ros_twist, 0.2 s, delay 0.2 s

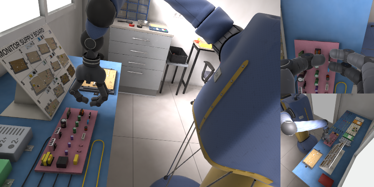R 626 -1 72, 3 -1 -100, -99 -15 -2, 7, tips 0 -15 159, 15 14 160, -15 14 160. Camera 427 577 531, 0 -84 -53, -98 -11 17

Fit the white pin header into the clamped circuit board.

twist: {linear: {x: -0.050, y: 0.217, z: -0.014}, angular: {x: 0.01, y: -0.20, z: 0.00}}
gripper: {position: 0.007}
thumb: {thumb_x: 0.000, thumb_y: 0.000, thumb_z: 0.000}
index: {index_x: 0.000, index_y: 0.000, index_z: 0.000}
middle: {middle_x: 0.000, middle_y: 0.000, middle_z: 0.000}
